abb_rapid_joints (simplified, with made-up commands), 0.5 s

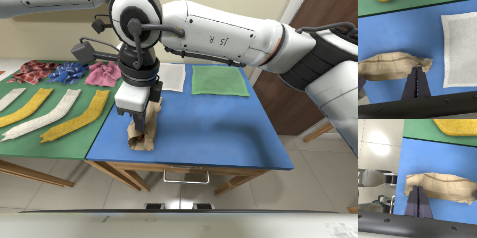R joints 95 3 -78 97 -85 88 9, 356 115 888, 1 24 -97, 100 -7 -1, 2. L joints 114 24 -109 78 117 -85 137, 524 118 894, -1 -7 -100, 100 -4 -1, 3. Torso joints 219. Base. Head 0 52. Camera 145 0 1182, 62 0 -78, 0 -100 0
T_ROB_R: MoveAbsJ [95.1,3.4,-77.7,97.2,-85.0,88.0,9.0], v10, fine, tool0;
T_ROB_R: g_MoveTo 2.2;
T_ROB_L: MoveAbsJ [114.4,24.4,-108.6,77.8,116.6,-84.6,136.7], v10, fine, tool0;
T_ROB_L: g_MoveTo 3.1;
Set_torso [219.1];
Set_base [0.0,0.0,0.0];
Set_head [0.1,51.6];

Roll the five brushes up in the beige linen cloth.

T_ROB_R: MoveAbsJ [96.9,-4.8,-78.3,87.7,-85.0,88.5,7.8], v100, fine, tool0;
T_ROB_R: g_MoveTo 5.3;
T_ROB_L: MoveAbsJ [111.1,37.5,-104.5,80.4,120.2,-81.3,127.7], v150, fine, tool0;
T_ROB_L: g_MoveTo 4.8;
Set_head [0.2,51.6];
